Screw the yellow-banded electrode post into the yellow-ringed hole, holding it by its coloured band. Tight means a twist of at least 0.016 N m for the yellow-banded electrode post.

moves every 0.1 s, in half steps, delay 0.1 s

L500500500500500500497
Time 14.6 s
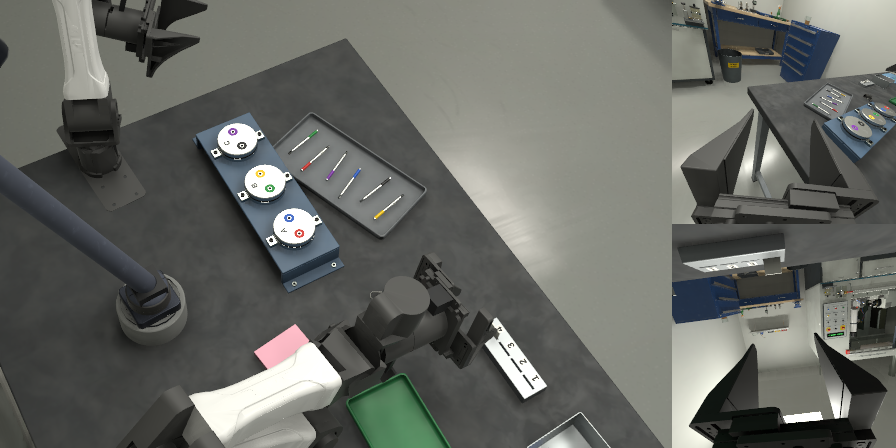C557 R559797406580527554443506582075 L457800537597521487485511402075

L503498497501504502500
L510496492502512507497
L518496484505524514500
L526496476508536518500
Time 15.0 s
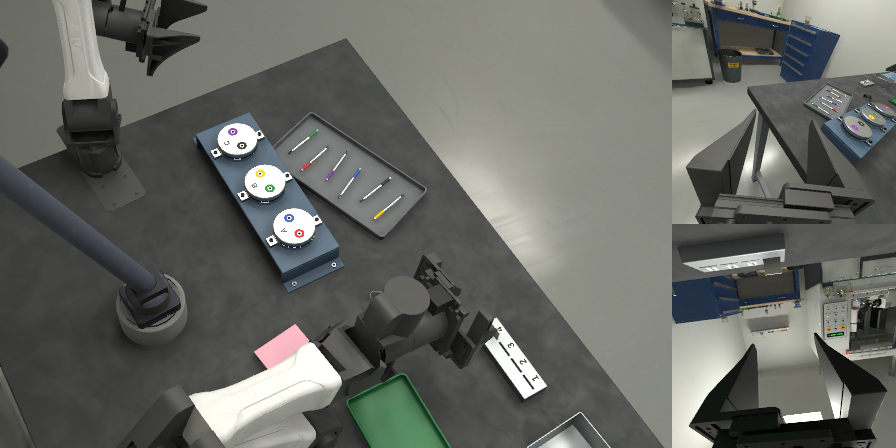C557 R559797406580527554443506582075 L457800537597521487484511402069

L537494468511544523500
L541494458512548528495
L542494453513550530500
L543496449513550530497
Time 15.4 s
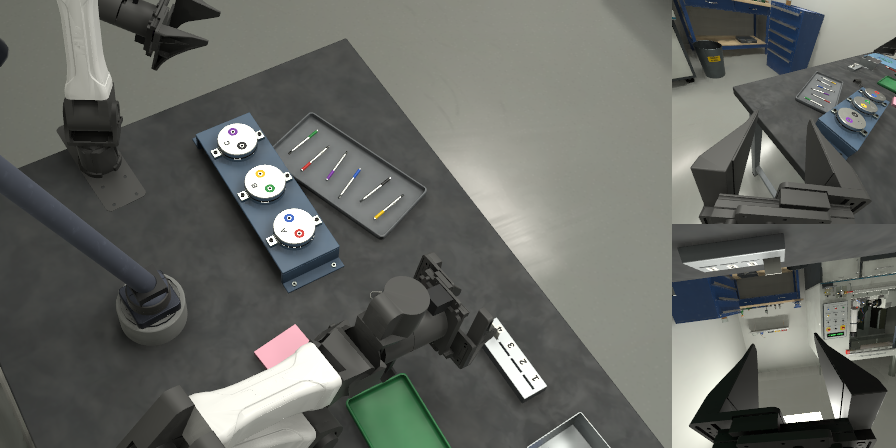C557 R559797406580527554443506582075 L462799533591529471466514407064

L544498453515550530500
L546502456520548529497
L545504457522548530500
L545506457526546529500
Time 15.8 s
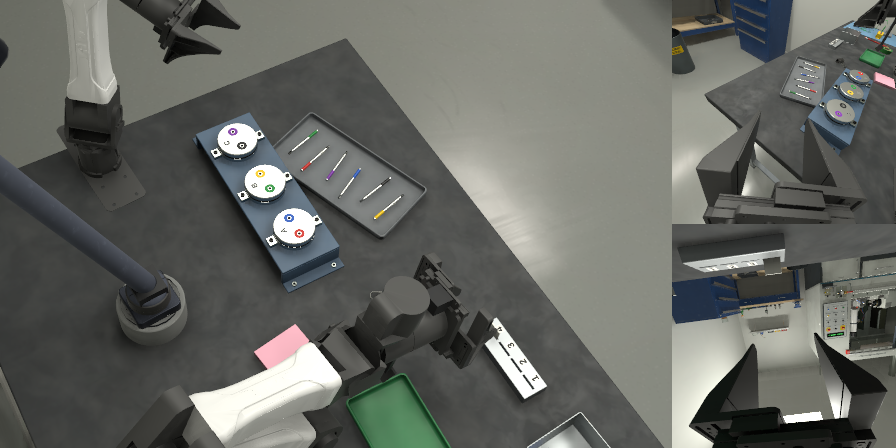C557 R559797406580527554443506582075 L469799527579541454444516419058

L547506460528546527500
L547506460531544526495
L549508458531544526500
L550510456530542528497
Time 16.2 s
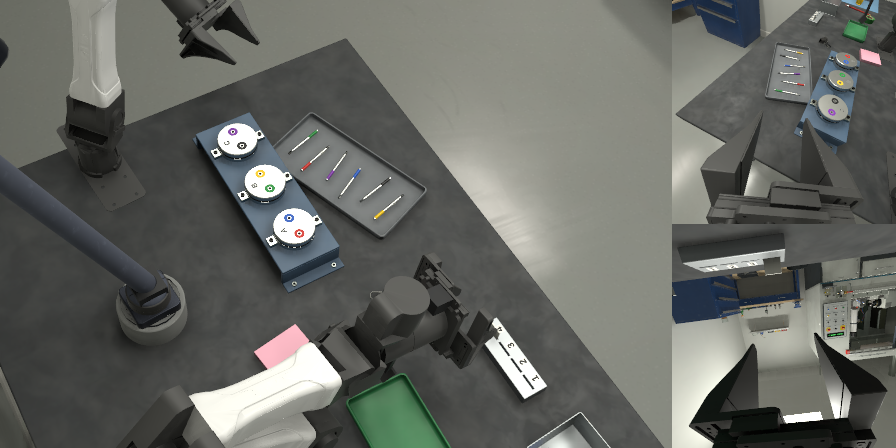C557 R559797406580527554443506582075 L475800520563552442426516434053

L549510452528542529500
L547508452528542529497
L547508452530542530500
L546506454533542526500
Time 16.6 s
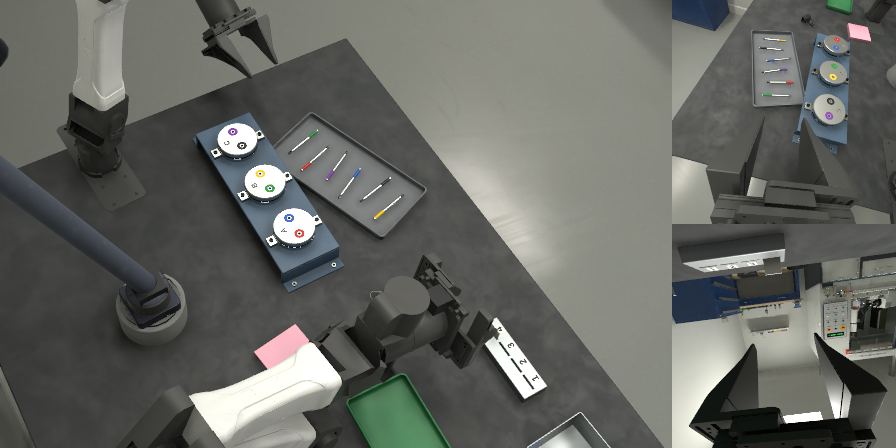C557 R559797406580527554443506582075 L481801513546563437414514450047

L548508454533540526500
L549510452535540525495
L547516450535538525500
L547520450535538525497
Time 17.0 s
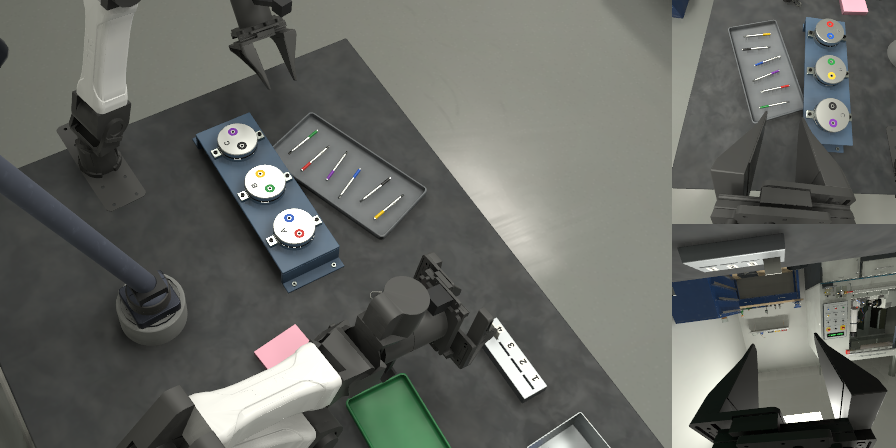C557 R559797406580527554443506582075 L489800505527576440405513473042

L547522452538536523500
L546522454540536522497
L548520456542536521500
L548520456543536517500
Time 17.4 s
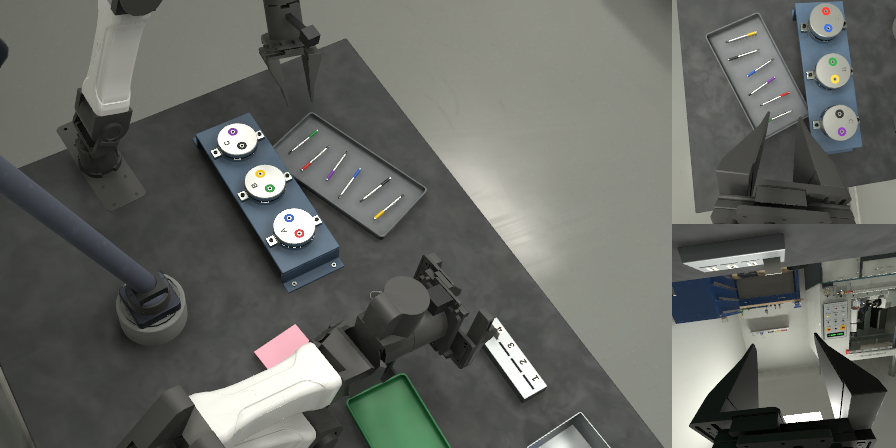C557 R559797406580527554443506582075 L496801497512585449401510493036

L550520456544536515500
L547522458546534513495
L547522458547534511500
L545524459547534509497
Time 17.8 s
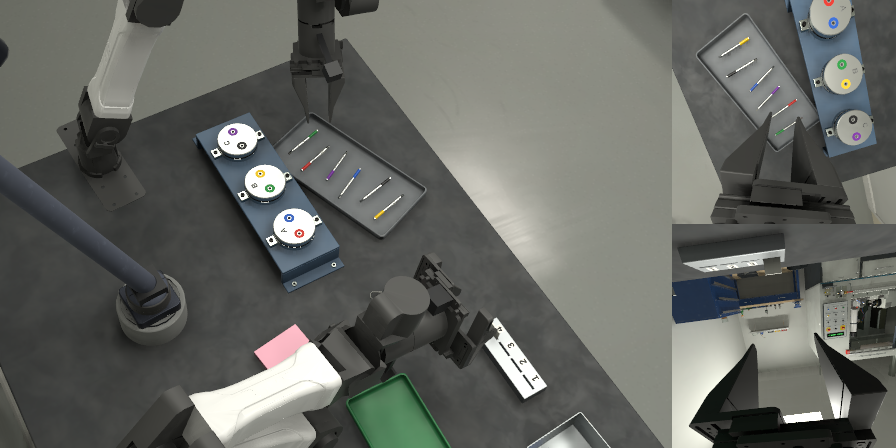C557 R559797406580527554443506582075 L504802490502593464401507513031

L545524459548534505500
L542524461549534504497
L541524465549534500500
L541524467550536498500
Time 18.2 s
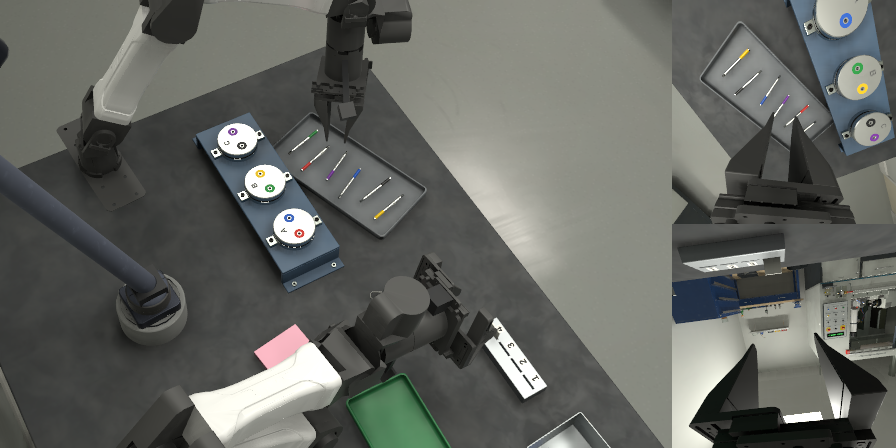C557 R559797406580527554443506582075 L511804483498598481405504530025

L547524468551536492500
L557524469551536486500
L559524469550534481500
L559526469549534477500
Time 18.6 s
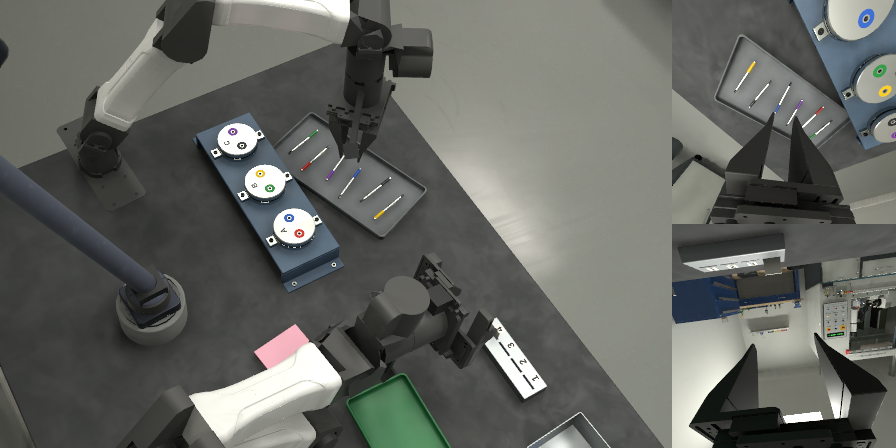C557 R559797406580527554443506582075 L517806476501600501411501545025

L554524472547534474500
L547522474546534472500
L544522478544532470500
L542524479545532468500
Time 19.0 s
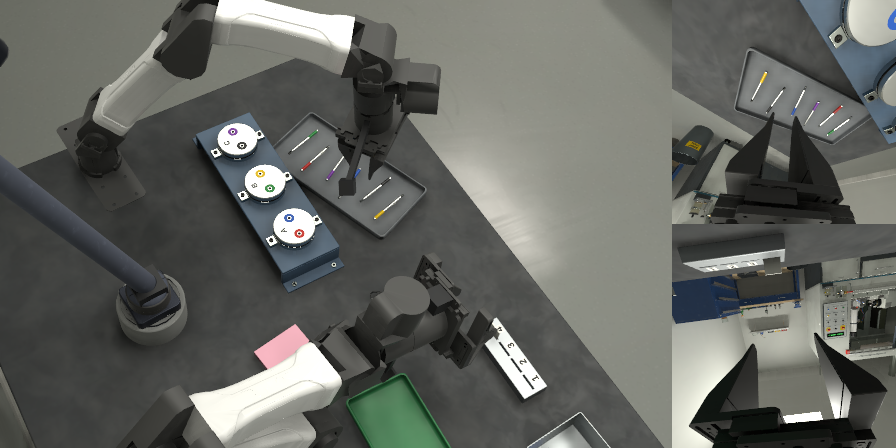C557 R559797406580527554443506582075 L521807471511598516418500557025

L537528482543530467500
L539518485538528464500
L543510486531524464500
L544510490522518468500
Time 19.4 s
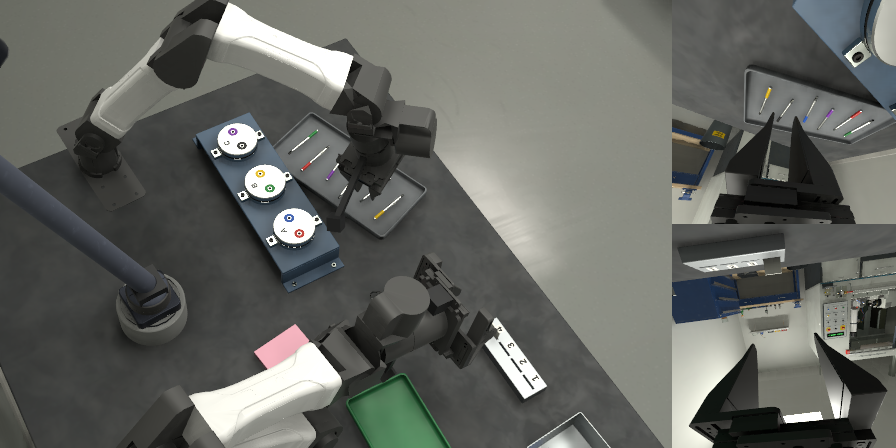C557 R559797406580527554443506582075 L524815467523592531427495568025

L541506493516512475500
L533504498511508482500
L522498501
hold
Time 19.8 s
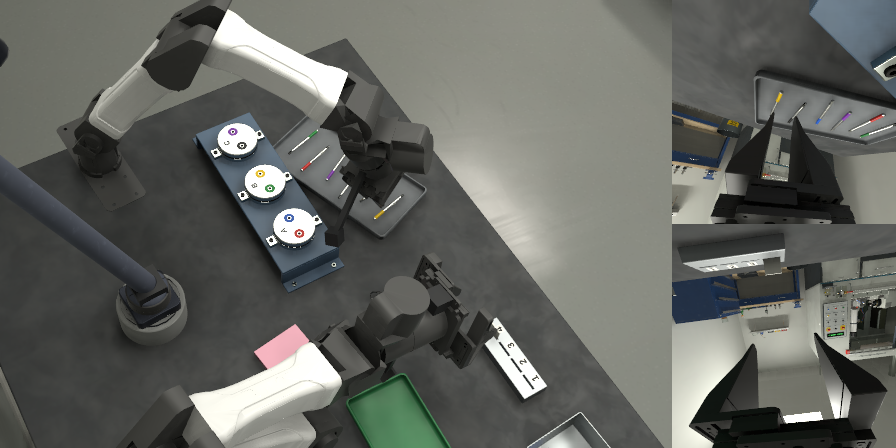C557 R559797406580527554443506582075 L528817466533588535430497572025

hold
hold
L500502500504504499493
L502512499506510501500
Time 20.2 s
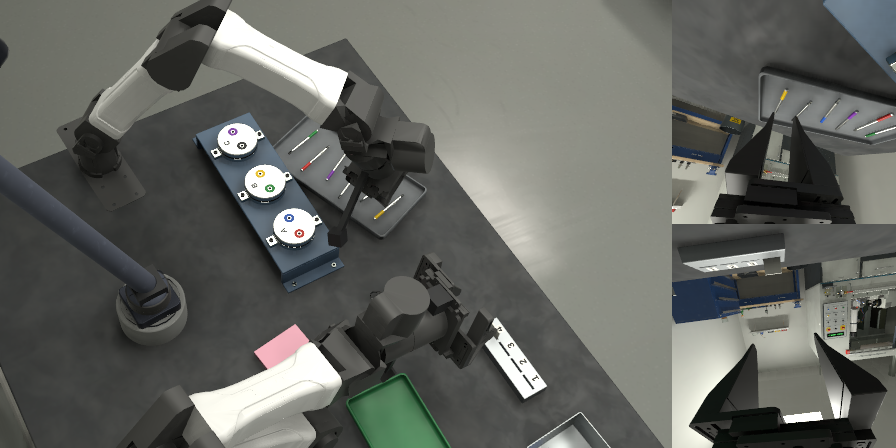C557 R559797406580527554443506582075 L529817466535587536431498572024

L503524495509516504500
L504538493511522505500
L504550491513526505500
L502558492
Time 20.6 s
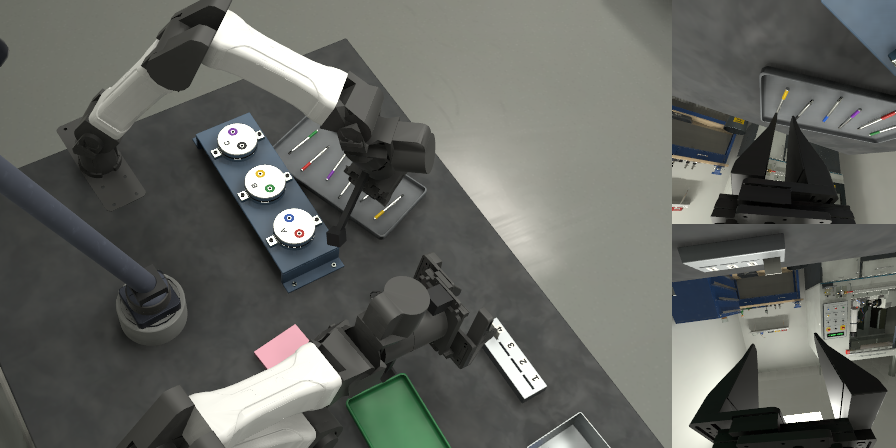C557 R559797406580527554443506582075 L530817465536586535434498575018

L499558494
L500550498
hold
hold
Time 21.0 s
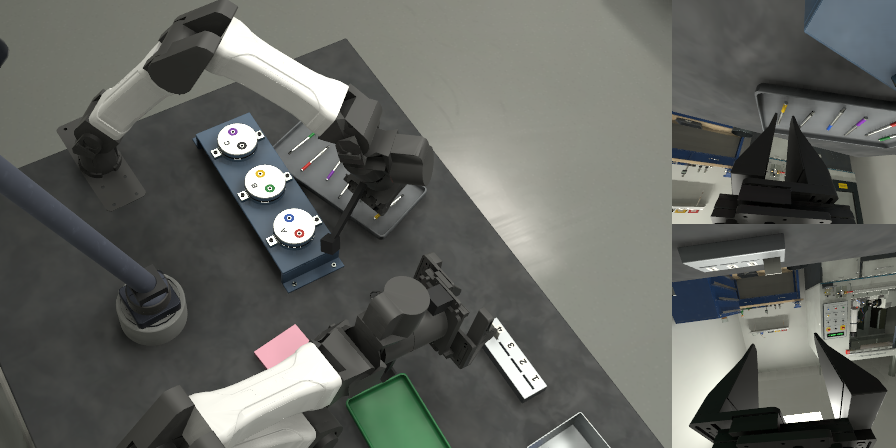C557 R559797406580527554443506582075 L529821464537586535439494579018

hold
hold
hold
L491524502
L490524500507502506500
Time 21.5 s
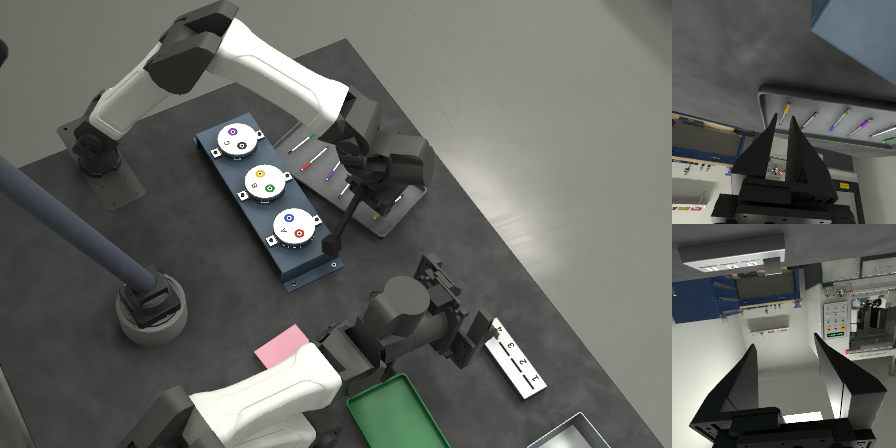C557 R559797406580527554443506582075 L530822464539585535439495579018

L490530498
L495534497
L495538497505504505500
hold
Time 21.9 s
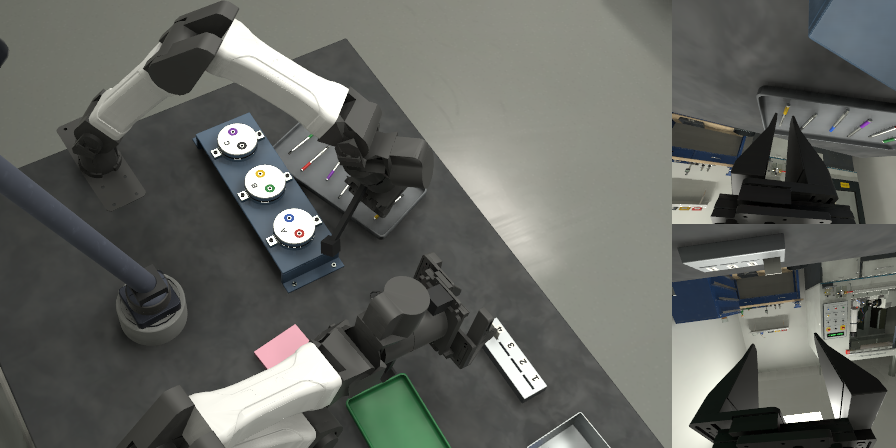C557 R559797406580527554443506582075 L530822464538585535440494580018

L496534499
hold
hold
hold
L495526495501500502500
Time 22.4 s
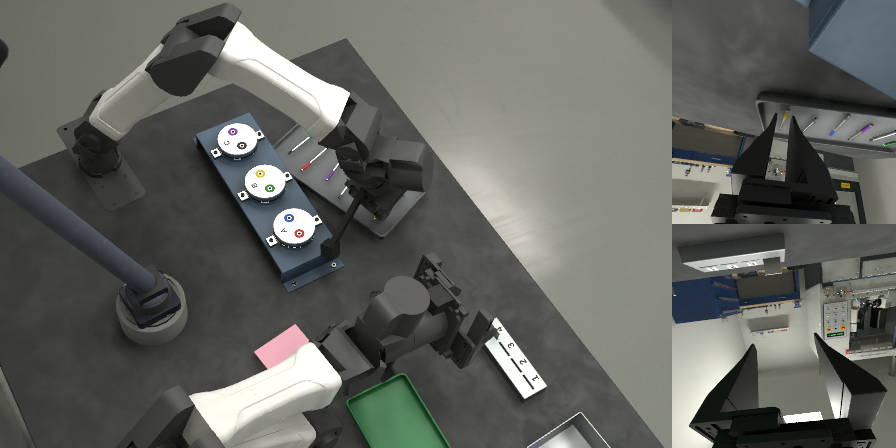C557 R559797406580527554443506582075 L530824464538585535440494580018

L496526491497500503500
L494526490
L492528490
hold
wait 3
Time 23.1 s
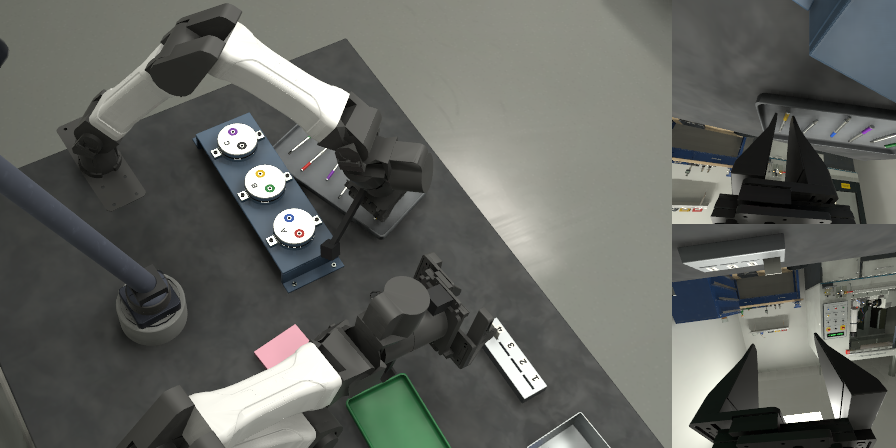C557 R559797406580527554443506582075 L530824463538586535440495580018

hold
L497512495500500502500
L498502500500500502482
L500500500
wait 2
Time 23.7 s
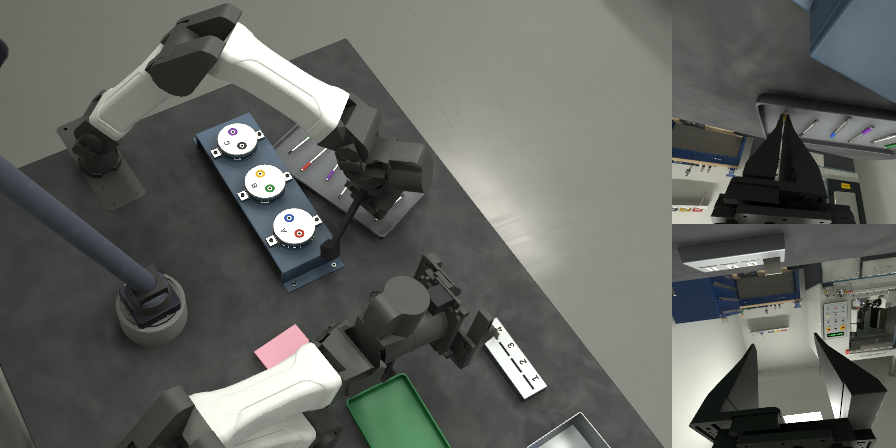C557 R559797406580527554443506582075 L530824463539585535440495580004

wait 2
L500478500502502500500
L498454501504506499500
L493428504510514500500
L486404507516524504500
L482392508523536506500
